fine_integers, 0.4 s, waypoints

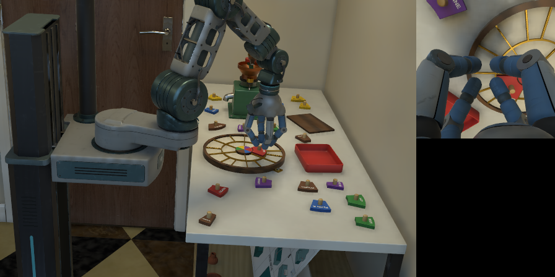R 476 158 95, 0 1 -100, -14 99 1, 23, tips 0 -21 157, 21 0 157, 0 21 157, -21 0 157. Base. Camera 261 -1421 783, 3 92 -40, 100 0 6
47618,15814,9456,-2180,31312,171,2313,0,-2081,15712,2101,0,15716,0,2132,15727,-2149,0,15704,0,0,0

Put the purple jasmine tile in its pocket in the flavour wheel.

47611,6600,7225,-7180,30592,-49,2319,0,-2075,15714,2161,0,15729,0,2195,15741,-2196,0,15726,2,0,-2
